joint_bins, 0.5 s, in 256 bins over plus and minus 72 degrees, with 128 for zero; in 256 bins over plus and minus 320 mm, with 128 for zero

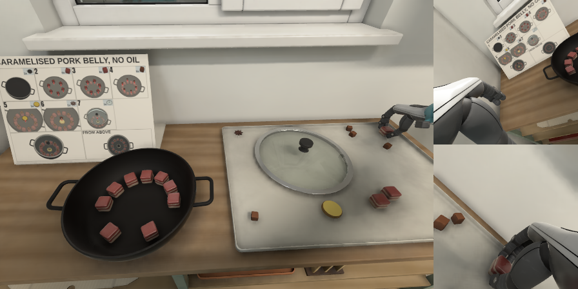R joints 131 88 -142 43 148 -31 -49, 453 -803 24, 19 -9 -98, 89 -40 21, 27, tips 15 25 125, 21 67 126, 4 68 126. L joints 82 70 -12 134 89 -115 51, 410 331 264, 0 0 -100, -100 0 0, 96, tips 15 12 123, 21 -106 124, 4 -106 125. Torso joints 150. Base. Head -26 42. Camera 217 -36 438, 67 -32 -66, -43 -90 0

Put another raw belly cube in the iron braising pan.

143 136 141 136 86 117 149 25 129 133 127 128 124 127 128 127 128 128 128 128 128 128 128 128 255 128 128 128 128 128 128 128 128 128 128 128 128 128 128 128
